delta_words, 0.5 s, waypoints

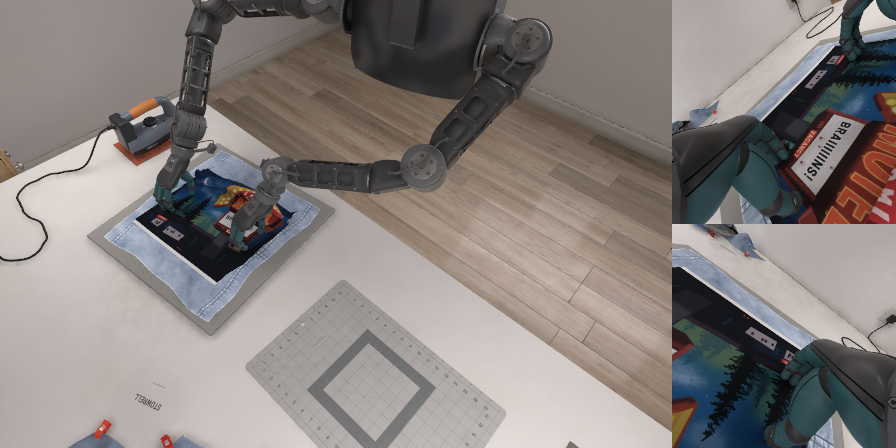R -449 957 885, 0 100 -1, -61 -1 -79, 64, tips 14 9 124, 21 88 126, 4 88 126, -12 87 122. L -227 958 752, 0 100 0, 82 0 58, 46, tips 16 -19 124, 21 -80 126, 4 -81 125, -12 -80 122. Base. Camera 986, 1 77 64, 100 -1 0

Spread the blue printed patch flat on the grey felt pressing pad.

R left 16 down 1 near 21 open 3t501498501i500500500m500501500r500500500 L left 14 down 1 near 18 tipaway 0 close 5t499500500i500504499m500506500r500509500 B500500500
